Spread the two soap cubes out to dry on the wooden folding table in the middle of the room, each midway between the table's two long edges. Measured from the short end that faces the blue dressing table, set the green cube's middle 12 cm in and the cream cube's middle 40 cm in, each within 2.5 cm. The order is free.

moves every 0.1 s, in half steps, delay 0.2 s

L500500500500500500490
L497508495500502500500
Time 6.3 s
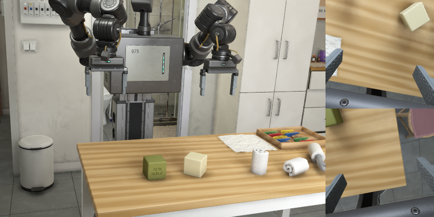C515 R452577570500600500405500469110e409500615 L551577589500600500405500469110e559506653

L491524489498508501500
L484546479496518500500
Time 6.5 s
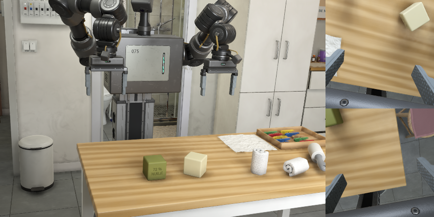C515 R452577570500600500405500469110e409500615 L551577589500600500405500469100e559506653

R500500500 L476564470493528499500
L473572464491534500500
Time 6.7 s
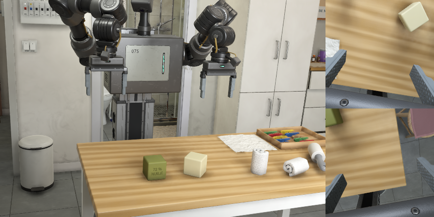C515 R452577570500600500405500469110e409500615 L550580587500600499404500473100e558507652

L474568466491536500500
L475564468489538501500
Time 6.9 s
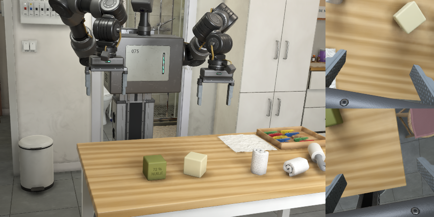C515 R452577570500600500405500469110e409500615 L548587584500600497401499483100e559510650

L476562470489538501500
L476562470489538501500
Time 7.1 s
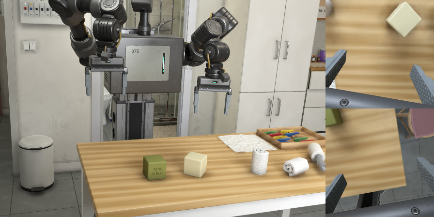C515 R452577570500600500405500469110e409500615 L545594580499600494400499496100e559515648

L476562470491538500500
L473568467491538500500
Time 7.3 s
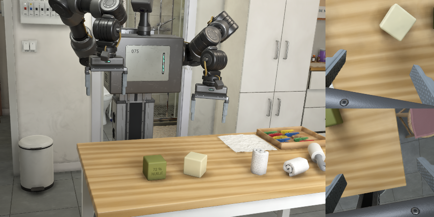C515 R452577570500600500405500469110e409500615 L543600577498600491400499510100e560518646

L471572464491536500500
L475564468492528502500e490560478
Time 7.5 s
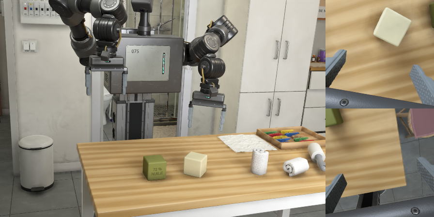C515 R452577570500600500405500469110e409500615 L541605575496599489402499520100e559523644

L482548476494518501500e494550485
L490528487497510502500
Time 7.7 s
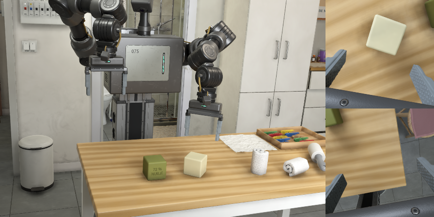C515 R452577570500600500405500469110e409500615 L538613571495599486406500533100e557528642

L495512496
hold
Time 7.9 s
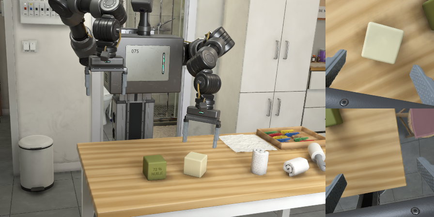C515 R452577570500600500405500469110e409500615 L536619568493599484409500541100e556534640

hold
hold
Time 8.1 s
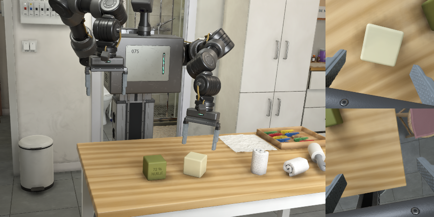C515 R452577570500600500405500469110e409500615 L535620568492598484409499542100e556535639

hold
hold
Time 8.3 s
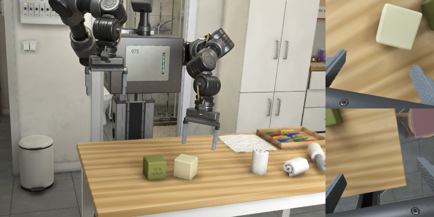C515 R452577570500600500405500469110e409500615 L535620568492598484409500541100e556535639

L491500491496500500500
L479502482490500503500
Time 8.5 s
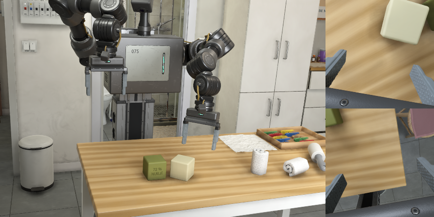C515 R452577570500600500405500469110e409500615 L535620568492598484409500541100e556535639

L462510469482502508500
L455522461476502511500
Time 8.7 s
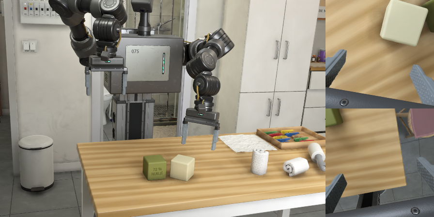C515 R452577570500600500405500469110e409500615 L534620567492598482409500542100e556535639

L461546460481502511500
L474568466490502506500
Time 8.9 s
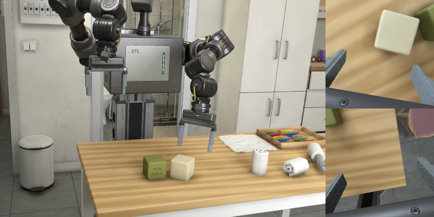C515 R452577570500600500405500469110e409500615 L530621563489596476409500542100e556537639

L484572472
L488560479
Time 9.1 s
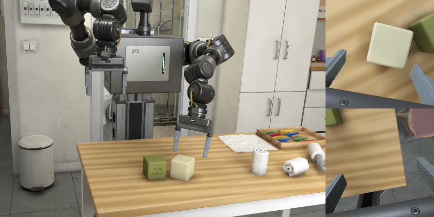C515 R452577570500600500405500469110e409500615 L526626559486594470410500543100e556541638

L492540486
L496526493498500501460
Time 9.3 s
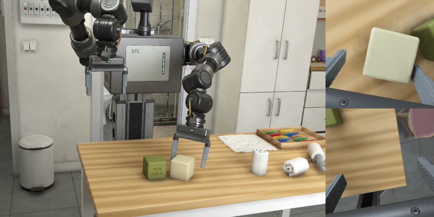C515 R452577570500600500405500469110e409500615 L525634556485594470410500543100e553548637

L501514497498500501460
L502510499500500500460
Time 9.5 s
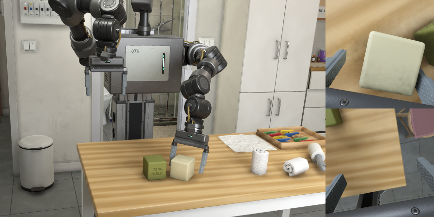C515 R452577570500600500405500469110e409500615 L524637555485594470410500543100e550553636

L500506500500500500460
L500504500500500500460
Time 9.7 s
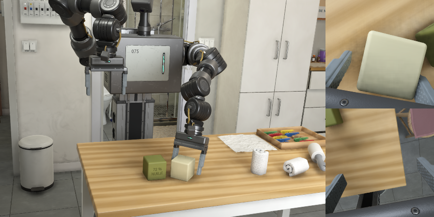C515 R452577570500600500405500469110e409500615 L524639555485594469410500543077e550554636

L500502500500500500490
L500502500500500500490
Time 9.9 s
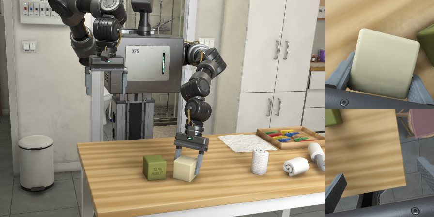C515 R452577570500600500405500469110e409500615 L524639555485594469410500543066e549555636

L498502501500500500490
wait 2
L500502500
hold
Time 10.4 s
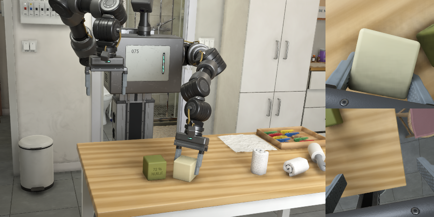C515 R452577570500600500405500469110e409500615 L524639555485594469410500543066e549555636

hold
L500488500
L501474506
L505452525
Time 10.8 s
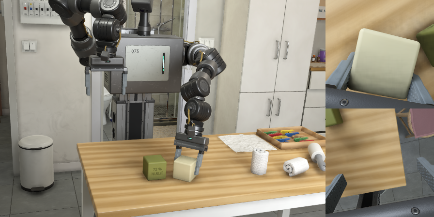C515 R452577570500600500405500469110e409500615 L524639555485594469410500543066e549555636

L510442551
L520456581
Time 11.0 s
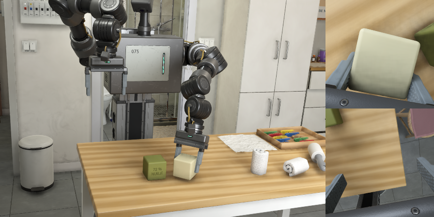C515 R452577569500600500405500469110e409500615 L524636556485594469410500543066e550553636

L522484600
L521504603
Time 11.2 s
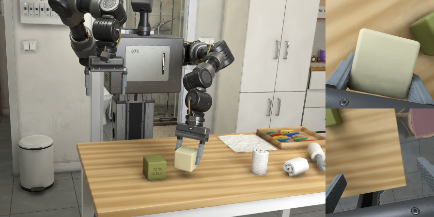C515 R452577569500600500405500469110e409500615 L525632560486594469410500543066e557547637

L519508592
L515506567
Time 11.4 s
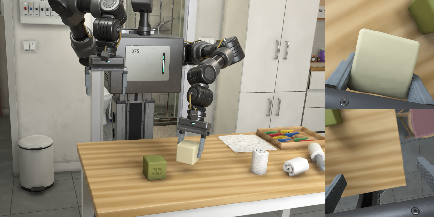C515 R452577570500600500405500469110e409500615 L528630572485594469410500543066e568542641

L507502542
L503500521
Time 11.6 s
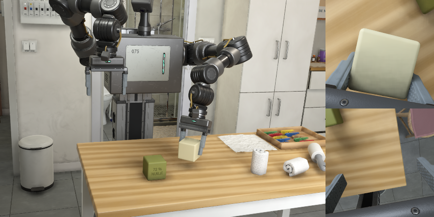C515 R453577570500600500405500469110e409500615 L530631581485594469410500543066e577541644

hold
hold
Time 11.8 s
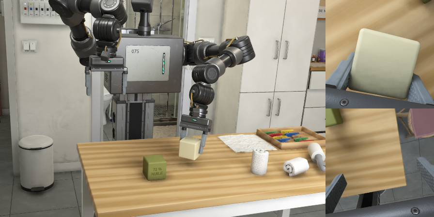C515 R452577570500600500405500469110e409500615 L530631584485594469410500543066e580541646

hold
L504512507
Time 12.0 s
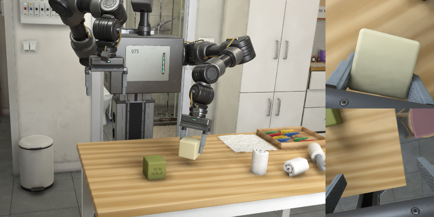C515 R452577570500600500405500469110e409500615 L530631585485594469410500543066e581541646

L505526513
L507534517e510518501
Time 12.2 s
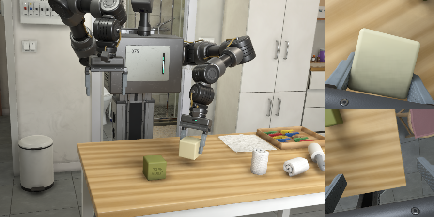C515 R452577570500600500405500469110e409500615 L530631585485594469410500543066e581541646

L506528515e508510502
L506520510
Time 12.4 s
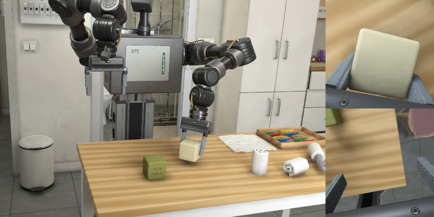C515 R452577570500600500405500469110e409500615 L531635586485594469410500543066e582543646

L504512507
hold
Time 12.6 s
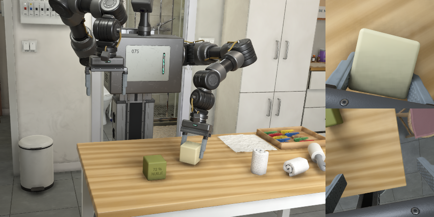C515 R452577570500600500405500469110e409500615 L531637587485594469410500543066e582544646

hold
hold
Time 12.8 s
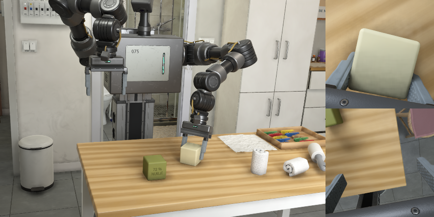C515 R452577570500600500405500469110e409500615 L532639588485594469410500543066e583545646

L498500501500500500522
hold
hold
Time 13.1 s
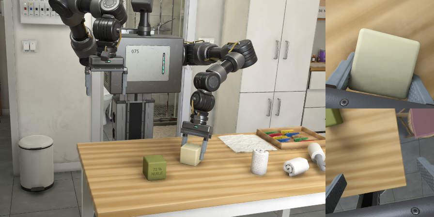C515 R452577570500600500405500469110e409500615 L532639588485594469410500543066e583545646

hold
R502502499500500500490 L501498502500500500512
